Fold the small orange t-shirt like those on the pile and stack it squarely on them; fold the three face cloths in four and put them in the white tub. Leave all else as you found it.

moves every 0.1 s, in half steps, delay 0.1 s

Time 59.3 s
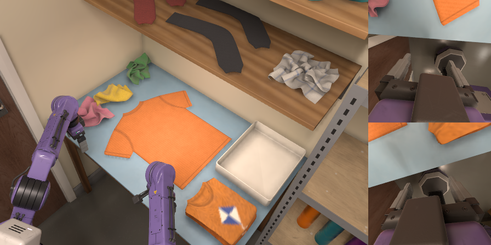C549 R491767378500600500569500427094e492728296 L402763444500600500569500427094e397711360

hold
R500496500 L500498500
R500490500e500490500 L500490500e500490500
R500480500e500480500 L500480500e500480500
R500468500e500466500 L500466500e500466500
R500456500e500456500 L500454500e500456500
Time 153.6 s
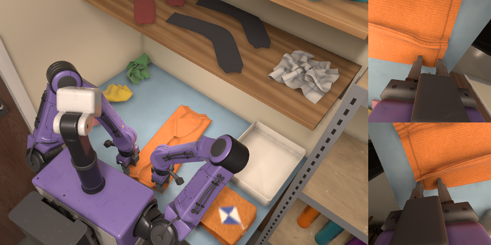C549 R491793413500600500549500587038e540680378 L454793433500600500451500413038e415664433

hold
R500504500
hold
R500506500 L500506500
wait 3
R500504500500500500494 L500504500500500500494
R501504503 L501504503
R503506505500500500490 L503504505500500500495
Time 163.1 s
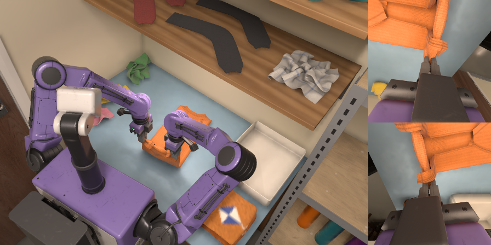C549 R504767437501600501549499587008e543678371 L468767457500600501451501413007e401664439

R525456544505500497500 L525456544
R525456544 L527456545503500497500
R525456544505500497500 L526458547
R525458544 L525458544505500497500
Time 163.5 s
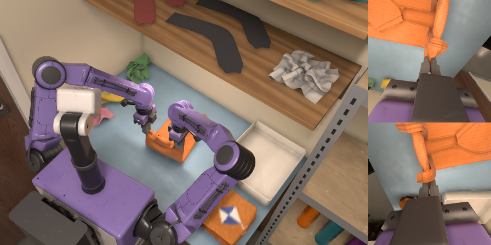C549 R508760444502600503549497587008e542678371 L472760464501600502451502413007e401665440

R525460540503500497500e497502509 L524462542
R521466537 L521466537
R516474528503500499500 L518474529503502499500
R512482521503500499500 L512482521
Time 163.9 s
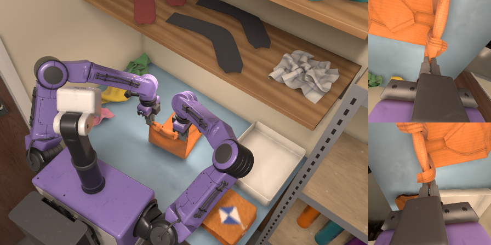C549 R511754450503600504549495587008e542678373 L475755470502600504451504413007e402666441

hold
R503494505 L504494506
hold
hold
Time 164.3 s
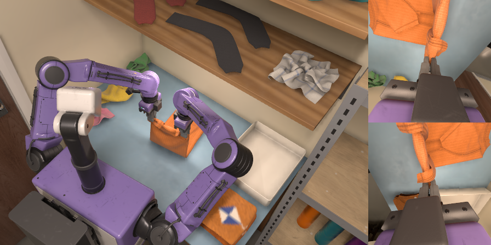C549 R512753451503600505549494587008e541678373 L476753472502600504450505413007e403666441

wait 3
R503498505 L501498504
R507498511 L505498510503500499500
R513498523503502499500 L511496523504500499500
R520498534505502497500 L520496534505500497500
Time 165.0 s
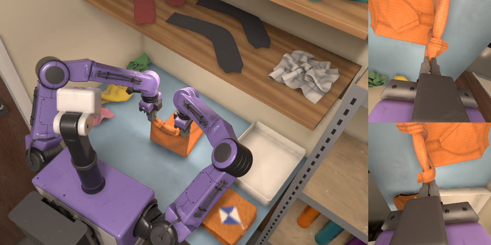C549 R512753452503600505549494587008e541678374 L477753473503600505450505413007e403666442

R527498545508502496500 L527496545508500496500
R530500550508500496500 L529498552508500494500
R531502553508500494500 L530500554510500495500
R531502553508500494500 L530502554508500494500
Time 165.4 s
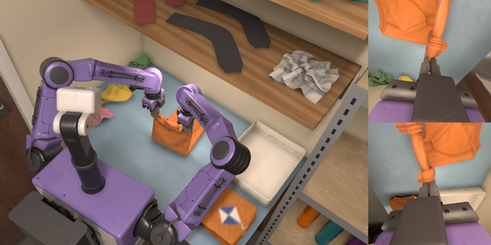C549 R516753459505600508550490586008e540680377 L481753479504600509450510414007e407668444

R529510552508500494500e497522527 L529510552508500494500
R528518549508502496500 L530518550508500494500
R528530549509502497500 L528530547510500495500
R526538547509500497500 L529538546508500494500
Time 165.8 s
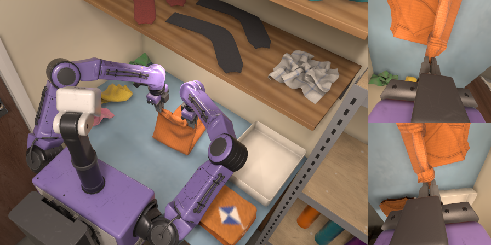C549 R521754467507599512550486585008e539683382 L485754488507599513451514414007e411672446

R525546544508500494500 L527546545508500494500
R523550544508500494500 L525550544508500494500
R524554542508500494500 L525554544510500495500e528538524
R526556542508500494500 L525554544
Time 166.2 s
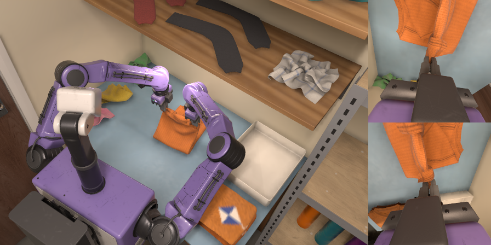C549 R525762474509598516550481585008e539688387 L489762495509598517451519415007e416677450

R526552542510500495500 L526552542508502496500
R525550544 L525550544508502494500
R525548544508500496500 L525548544508502494500
R526546542508500496500 L525546544508500494500
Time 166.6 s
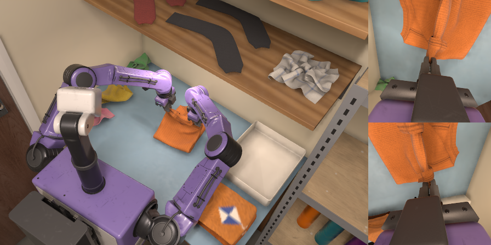C549 R529770481512597520549477584008e538694391 L493770502511597521451523416007e420684453

R524544542508502496500 L525544544508500496500
R526544542508502496500e494544525 L525544544508500496500
R525544544508500496500e493548527 L525544544508500496500
R523544544508500496500e491550527 L525544544508500496500
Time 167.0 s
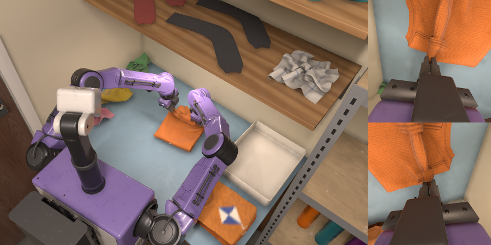C549 R533777488513596523549473583008e536701396 L497777509513596524451527417007e425691456

R525544544508500494500 L525544544508500496500
R524544542508500496500 L526544542508500496500
R523542539508500496500 L525540540508500496500
R520538536508500496500 L521536537508502496500
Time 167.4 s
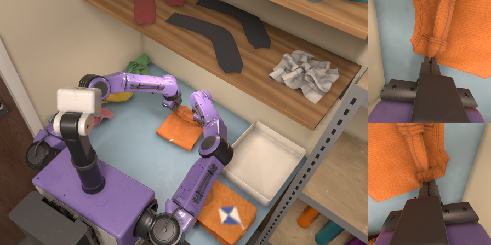C549 R536784495515595527549469582008e534709400 L501784516515595527452531418007e429700458

R516528528 L516528528
R513520519 L510520520
hold
hold
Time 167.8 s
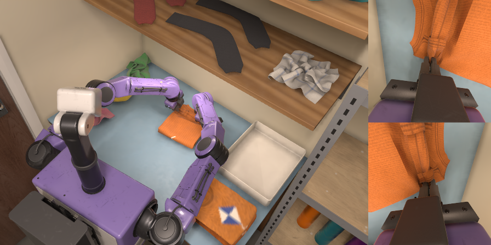C549 R539789499517594529548467581008e532714402 L504788520516594530452534419007e431705459

R501502503 L501502503
hold
hold
hold
hold
